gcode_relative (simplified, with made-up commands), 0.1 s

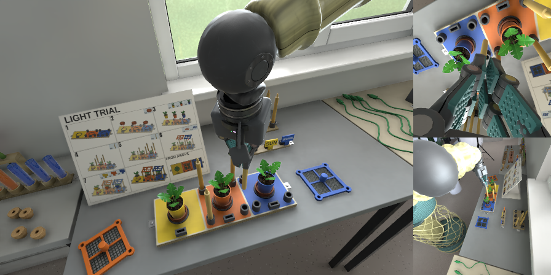R 678 -15 213, 11 -24 -96, 91 42 0, 4. Base. Camera 491 210 517, 61 -44 -66, -64 -77 -8

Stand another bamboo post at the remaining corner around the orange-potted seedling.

G91 G1 X-6.5 Y6.3 Z-5.7 A0.0 B0.0 C0.0 S0.0
